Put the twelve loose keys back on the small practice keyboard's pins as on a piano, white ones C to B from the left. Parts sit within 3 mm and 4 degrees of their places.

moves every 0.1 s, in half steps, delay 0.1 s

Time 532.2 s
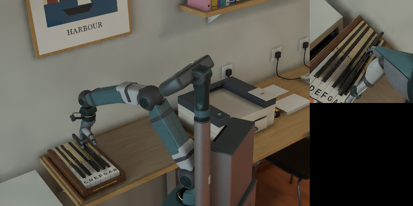C527 R412773676527584452455555571096t515464606i523630607m503630609e485692634

R500506500
R500504500i480497498
Rm520498499
hold
Ri479497498
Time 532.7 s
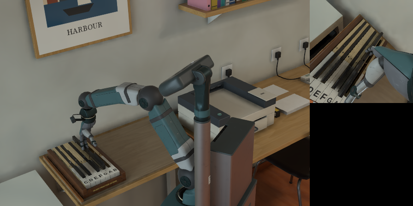C527 R412775676527584452455555571096t515464606i523630607m503630608e485692634

Rm521498499
hold
R500498502i478497498
R498496502
R498496502500502500500m522497499
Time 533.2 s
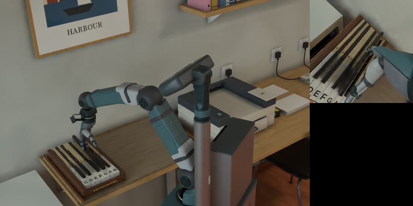C527 R412775676527584452455555571096t515464606i523630607m503631608e485692634

Ri477496498
R500502502
R500504502
Rm523498499
Ri476496497m523498498
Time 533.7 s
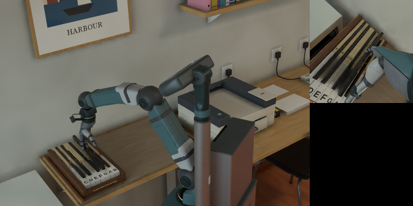C527 R412775677526583452456555571096t515464606i523630607m503630608e485692634

hold
R500500500m524498498
Ri475497497m524498498
R500498500500498500500
R500496500500496500500
R500496502500496500500
